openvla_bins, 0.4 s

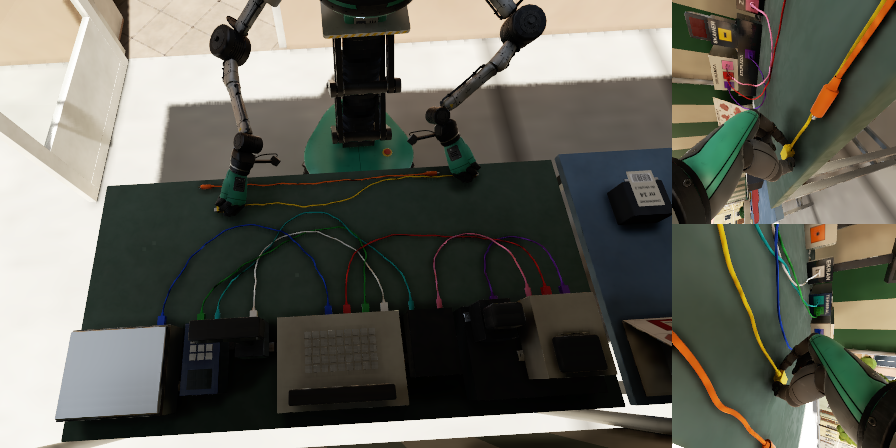R -335 -51 1197, -63 40 67, 19 91 -37, 10, tips 15 30 124, 15 65 126, 6 43 74, -10 40 66, -21 39 59. L 412 -158 1226, 65 26 71, -6 -92 39, 9, tips 14 -30 125, 15 -66 126, 6 -43 74, -10 -40 66, -21 -40 59. Base. Camera 1099, -2 -37 -93

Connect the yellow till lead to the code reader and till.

127 128 127 128 128 128 0 127 127 128 128 126 129 128 128 128 128 128 128 128 128 128 128 127 127 128 128 128 0 128 126 127 128 130 128 128 128 128 128 128 128 128 128 128 128 128 128
